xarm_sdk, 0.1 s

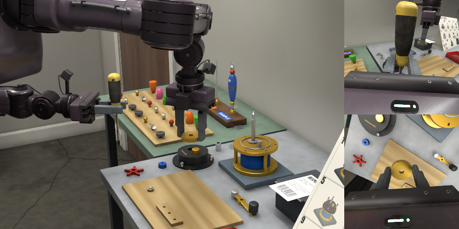R 347 -371 141, 0 1 -100, 20 -98 -1, 47. L 332 -137 162, 50 -87 0, -87 -50 0, 23. Base. Camera -629 -1207 693, 69 63 -36, 67 -75 -4
right.set_servo_cartesian([347.2, -371.3, 141.0, -179.7, 0.1, 11.5])
right.set_gripper_position(361)
left.set_servo_cartesian([331.8, -137.4, 161.8, -49.4, -89.8, 169.4])
left.set_gripper_position(180)
base.move(0.0, 0.0, 0.0)

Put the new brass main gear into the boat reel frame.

right.set_servo_cartesian([384.8, -388.6, 165.9, -180.0, -0.1, 24.5])
right.set_gripper_position(284)
left.set_servo_cartesian([331.8, -137.5, 161.6, -37.4, -89.8, 157.5])
left.set_gripper_position(2)
